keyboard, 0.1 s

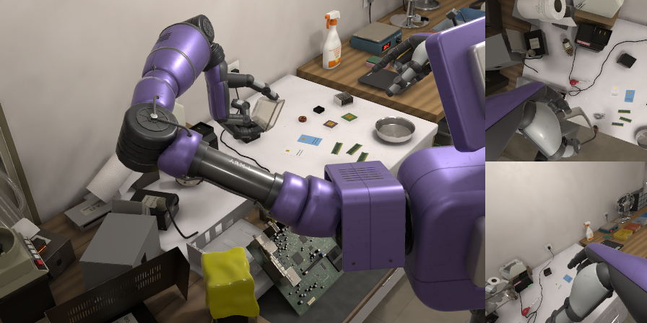R 396 837 1593, -78 62 -8, -3 8 100, 109, tips 26 -10 218, 26 174 219, 11 76 130, -17 70 116, -37 68 105. L 16 898 1522, 86 49 14, 46 -86 22, 76, tips 27 -27 218, 42 -128 219, 11 -130 220, -17 -74 98, -39 -73 89. Camera 1236, -3 58 81, 100 5 0

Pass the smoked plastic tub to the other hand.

R> a3 w1 j3 x1 L> d22 r2 w4 i1 q2 l3 x15
